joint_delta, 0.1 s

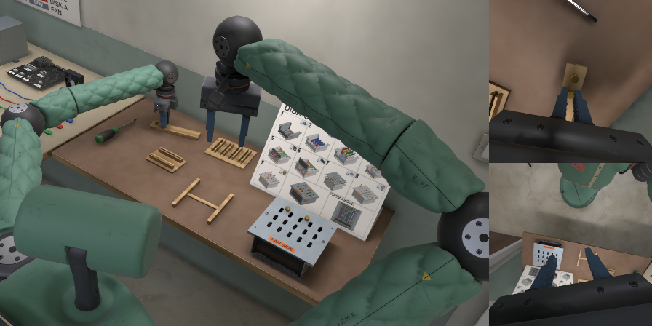R joints 150 31 -96 111 -33 95 -128, 430 -2 482, 0 -1 -100, -47 88 0, 54. L joints 91 57 -86 75 89 -94 -52, 892 555 32, 0 0 -100, 94 33 0, 13. Torso joints 501. Base. Camera -243 -410 1034, 70 37 -61, 55 -82 13

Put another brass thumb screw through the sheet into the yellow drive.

L504500503500501493501487 B500500500
